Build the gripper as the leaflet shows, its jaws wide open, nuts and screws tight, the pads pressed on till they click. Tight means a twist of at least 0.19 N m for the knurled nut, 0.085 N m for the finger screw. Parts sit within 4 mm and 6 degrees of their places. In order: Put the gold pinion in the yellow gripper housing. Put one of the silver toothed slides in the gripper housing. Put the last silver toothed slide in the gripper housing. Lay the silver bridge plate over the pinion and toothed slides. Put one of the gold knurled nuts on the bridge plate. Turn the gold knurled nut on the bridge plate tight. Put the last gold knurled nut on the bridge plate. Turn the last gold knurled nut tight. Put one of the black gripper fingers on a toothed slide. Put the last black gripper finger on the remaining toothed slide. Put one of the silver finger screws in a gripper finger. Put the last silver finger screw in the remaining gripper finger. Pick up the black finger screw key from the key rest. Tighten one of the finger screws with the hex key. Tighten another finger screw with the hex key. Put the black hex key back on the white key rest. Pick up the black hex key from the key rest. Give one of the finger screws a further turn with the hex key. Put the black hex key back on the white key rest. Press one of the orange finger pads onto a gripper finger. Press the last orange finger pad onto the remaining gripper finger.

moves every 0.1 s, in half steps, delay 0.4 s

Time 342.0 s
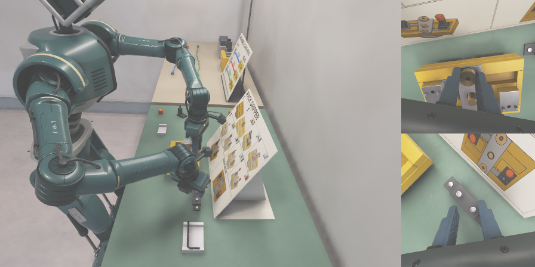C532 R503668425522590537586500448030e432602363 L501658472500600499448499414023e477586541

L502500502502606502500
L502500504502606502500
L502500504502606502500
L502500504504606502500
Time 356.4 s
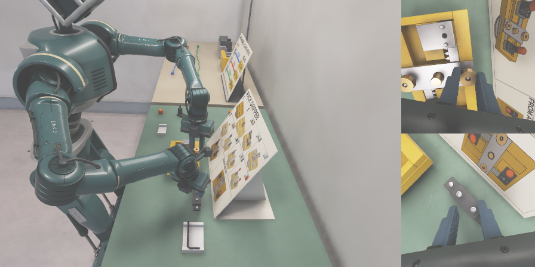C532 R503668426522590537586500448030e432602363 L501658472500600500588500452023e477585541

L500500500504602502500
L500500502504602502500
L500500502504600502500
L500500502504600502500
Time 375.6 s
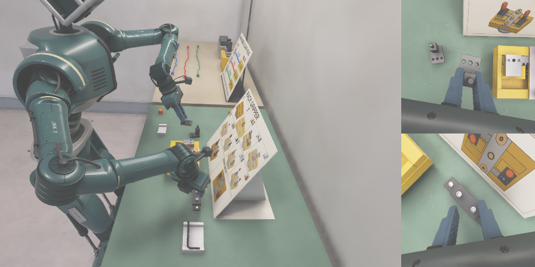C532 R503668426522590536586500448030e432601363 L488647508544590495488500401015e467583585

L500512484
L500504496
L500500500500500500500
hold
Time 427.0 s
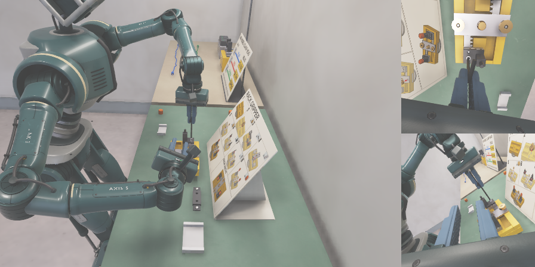C532 R489621426507505600593537492024e412609359 L494637488500600500404500527004e473562557

R500500500 L500504502502606502500
L498504502502606502500
L498504502502606502500
L498504502504606502500
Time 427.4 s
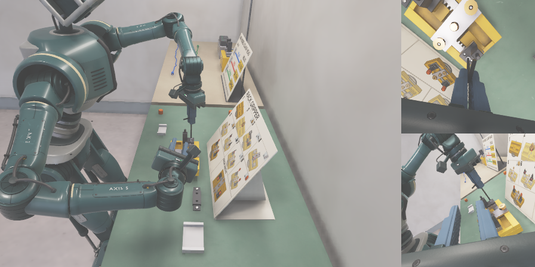C532 R489621426507505600593537492024e412609359 L494637488500600500463501593004e474567558

L498504502504606502500
L500502502504600504500
L500494502502562502500
L498488502502514500500
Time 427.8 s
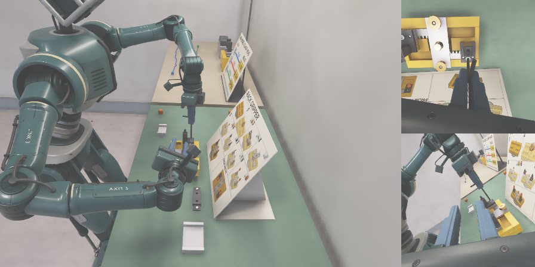C532 R489621426507505600593537492024e412609359 L494637488501600499541501591004e474570559

L500488500500458500500e498484496
L500496498500414500500e498484494
L500500500500396498500
L500500500498394498500
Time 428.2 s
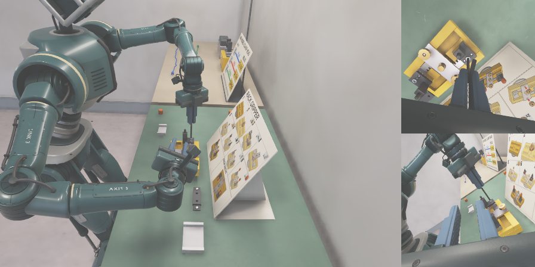C532 R489621426507505600593537492024e412609359 L494637488500600500584500554004e475571559

L500498500498394498500
L500500502498394498500e496480496
L500500500498394498500
L500498500498392498500
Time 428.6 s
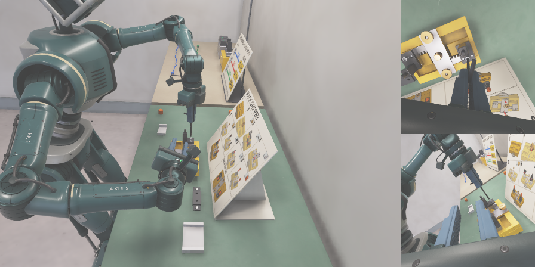C532 R489621426507505600593537492024e412609359 L494635488500600501545500589004e474568558

L502500502500392498500
L500500502500394498500
L500500500498394498500e496482494
L500500500498394498500
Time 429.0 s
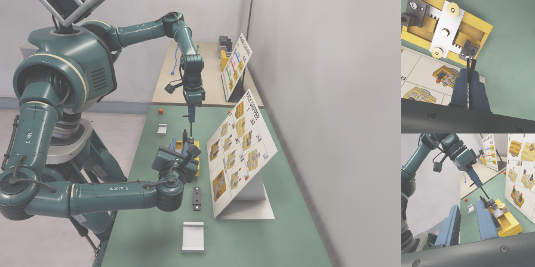C532 R489621426507505600593537492024e412609359 L494635488500600500466500594004e474565558

L500498500498392498500
L500500500500392498500
L500500500500394498500e492474488
L500500500498394498500
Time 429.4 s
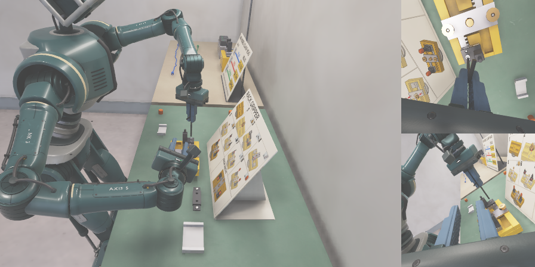C532 R489621426507505600593537492024e412609359 L494635488500600500408500540004e473562557

L500498500498394498500
L500500500498394498500
L502500500500392498500
L500500500500392498500e490474484
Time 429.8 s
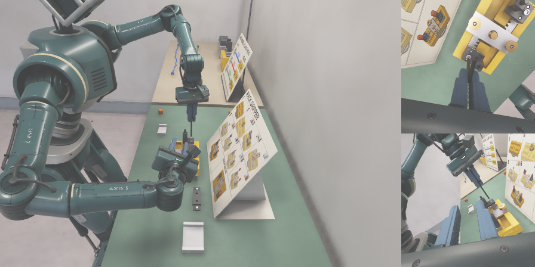C532 R489621426507505600593537492024e412609359 L494635488500600500408500460004e472558555

L500498500498394498500
L500498502498394498500
L500500502500392498500
L500500500500394498500e484470476
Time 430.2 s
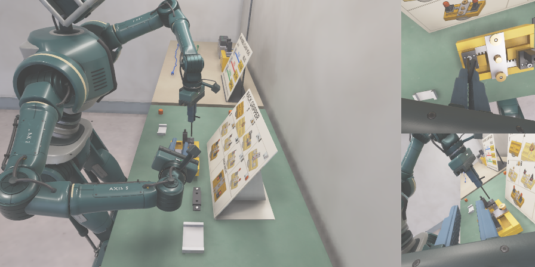C532 R489621426507505600593537492024e412609359 L494635488500600500467500406004e470553553

L500498500498394498500
L502498500498400498500
L500504500500438500500
L500508500500480500500
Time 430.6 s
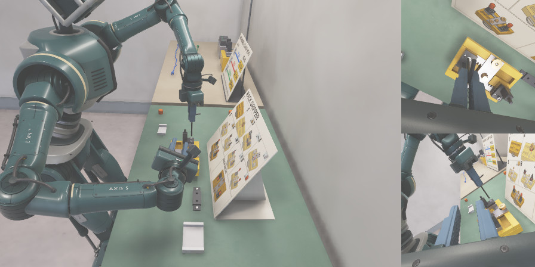C532 R489621426507505600593537492024e412609359 L494635488500600500546500411004e468548550

L500510500
L500510500500500500500
L500506500
hold
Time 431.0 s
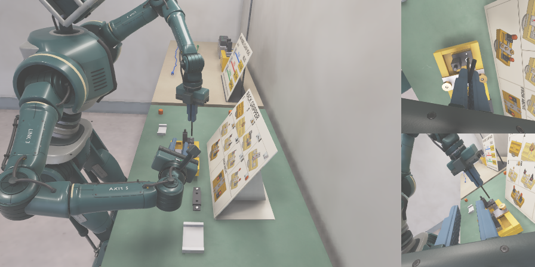C532 R489621426507505600593537492024e412609359 L494636488500600500592500460004e465543545

hold
L500502500500546500500
L500502500500590502500
L500504500502606502500
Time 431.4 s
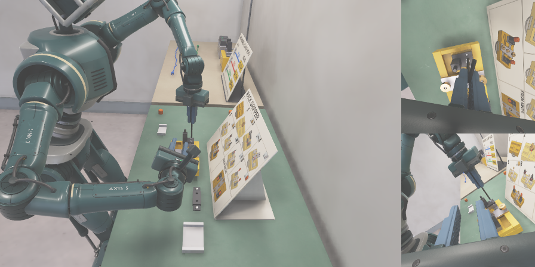C532 R489621426507505600593537492024e412609359 L494637488500600500592500460004e465543545

L500504500502608502500
L498504500502608502500
L498504502500608504500
L498504502502608504500
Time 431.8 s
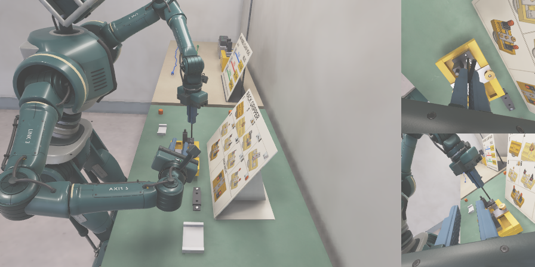C532 R489621426507505600593537492024e412609359 L494637488500600500559500419004e468547548

L498504500502608502500e508520514
L498504500502608502500
L498504500502608504500
L500504502502608504500
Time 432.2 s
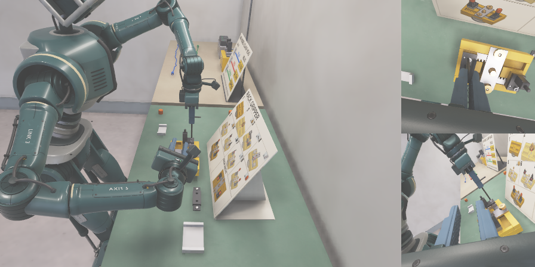C532 R489621426507505600593537492024e412609359 L494637488500600500492500400004e470552552

L500504502502608504500
L500504500502608504500e506520506
L500506500502608502500
L498506500500608502500
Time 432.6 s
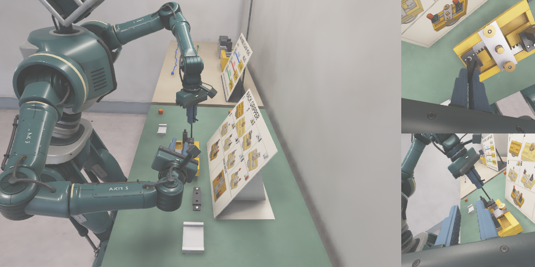C532 R489621426507505600593537492024e412609359 L494637488501600500416501446004e472558555

L498506502500606504500
L498506502502608504500
L498506500502608504500e504514502
L498506500502608504500
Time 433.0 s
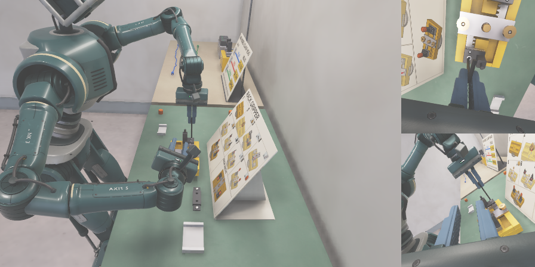C532 R489621426507505600593537492024e412609359 L495637488501600500403501524004e473562557

L498506502502608504500
L498506502502608504500
L498506502502608502500
L500504502504608502500
